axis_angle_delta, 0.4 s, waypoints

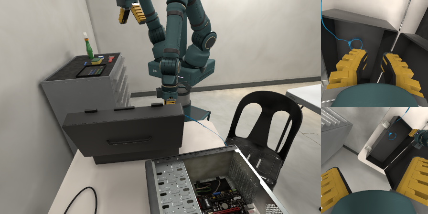R 463 36 557, 0 0 -100, 0 100 0, 87. L 521 275 217, 13 3 -99, 66 75 11, 26. Camera 1012 677 626, -63 -58 -52, -65 76 -6

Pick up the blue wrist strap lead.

right position: 0.0 0.0 0.0
left position: -6.9 13.5 1.3; rotation: 0.77 -0.57 -0.30 4.8; gripper: 3.4
